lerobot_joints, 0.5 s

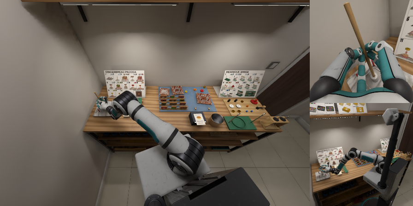R joints -31 72 79 0 -61 163, 769 434 1022, 86 52 -1, 15 -26 -95, 8, tips 0 -5 147, 21 -4 146, 15 16 146, -4 8 147, -11 -2 148. Torso joints 821. Base. Camera 14 163 1761, 58 -22 -78, -35 -94 0
{"j1.pos": -31.5, "j2.pos": 71.9, "j3.pos": 79.2, "j4.pos": 0.3, "j5.pos": -60.9, "j6.pos": 162.6, "grip.pos": 5, "thumb_x.pos": 0.0, "thumb_y.pos": -5.3, "thumb_z.pos": 146.6, "index_x.pos": 21.4, "index_y.pos": -3.6, "index_z.pos": 146.5, "middle_x.pos": 15.5, "middle_y.pos": 15.5, "middle_z.pos": 146.1, "ring_x.pos": -4.3, "ring_y.pos": 7.6, "ring_z.pos": 147.2, "little_x.pos": -10.8, "little_y.pos": -2.1, "little_z.pos": 147.6, "t1.pos": 821.1, "forward.pos": 0.0, "left.pos": 0.0, "turn_left.pos": 0.0}

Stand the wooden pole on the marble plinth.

{"j1.pos": -31.4, "j2.pos": 73.0, "j3.pos": 78.5, "j4.pos": 0.2, "j5.pos": -61.5, "j6.pos": 162.4, "grip.pos": 0, "thumb_x.pos": 0.0, "thumb_y.pos": 1.9, "thumb_z.pos": 142.5, "index_x.pos": 11.1, "index_y.pos": -3.4, "index_z.pos": 142.2, "middle_x.pos": 7.3, "middle_y.pos": 9.3, "middle_z.pos": 141.8, "ring_x.pos": 1.9, "ring_y.pos": -2.5, "ring_z.pos": 140.9, "little_x.pos": 1.6, "little_y.pos": 0.1, "little_z.pos": 140.5, "t1.pos": 821.1, "forward.pos": 0.0, "left.pos": 0.0, "turn_left.pos": 0.0}
